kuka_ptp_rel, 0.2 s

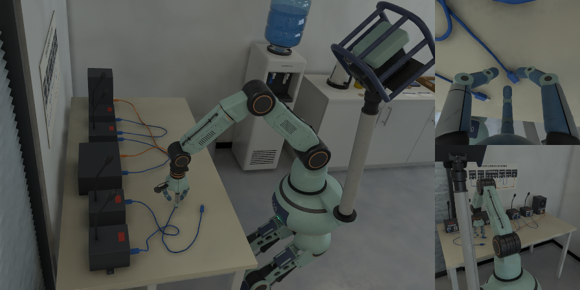R joints 3 34 94 -9 45 101, 493 -60 792, -6 -12 -99, -13 -98 12, 36, tips 0 -26 147, 22 13 147, -23 13 147. Torso joints 190. Base. Camera 833 1036 1821, -34 -77 -54, -94 31 14

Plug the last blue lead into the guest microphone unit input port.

PTP_REL {A1 0.63, A2 -0.14, A3 0.82, A4 0.83, A5 -0.83, A6 -0.86}
GRIP(35.7)
SET_middle({middle_x 0.9, middle_y -1.2, middle_z -0.1})
